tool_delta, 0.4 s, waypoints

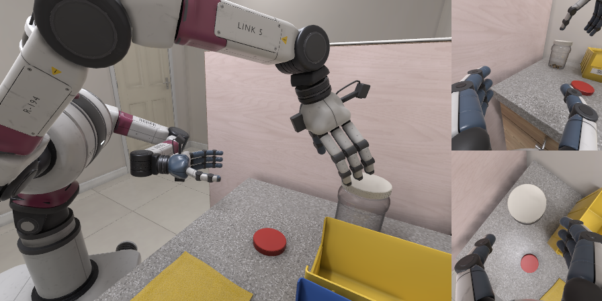R 232 194 456, 44 89 7, 15 0 -99, 110, tips 0 -65 145, 23 63 147, 0 63 147, -23 62 147. L -30 309 663, 100 7 -3, -3 0 -100, 119, tips 0 69 144, 23 -68 146, 0 -67 146, -23 -68 146. Camera 404, 0 35 93, 100 1 0

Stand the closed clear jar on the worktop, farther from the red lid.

R477499470500499500499t500500500i500500500r500500500 L500500500500500500499t500500500i500500500m500500500r500500500
